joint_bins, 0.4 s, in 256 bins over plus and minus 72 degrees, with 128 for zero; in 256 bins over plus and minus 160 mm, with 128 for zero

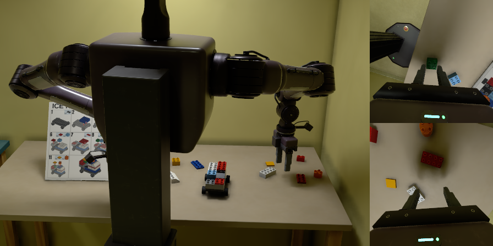R joints 76 44 -102 64 -66 0 -5, 545 -341 72, -1 0 -100, -89 -45 1, 62. L joints 56 59 -104 129 -63 -40 90, 226 194 54, -1 0 -100, 89 46 0, 29. Torso joints 811. Base. Camera -1080 -334 852, 91 21 -36, 22 -97 0

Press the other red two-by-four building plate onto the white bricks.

122 119 131 89 129 139 136 143 128 128 128 128 128 128 128 67 128 128 128 128
